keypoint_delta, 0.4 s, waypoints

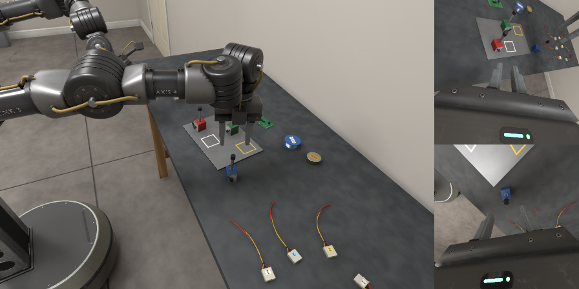R 62 452 511, 1 100 -7, 100 0 5, 56. L -179 460 729, 77 62 -19, 3 -33 -94, 20. Camera 605, 2 68 74, 100 -4 0

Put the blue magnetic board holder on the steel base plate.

R500516500500500499500501499 L500501500
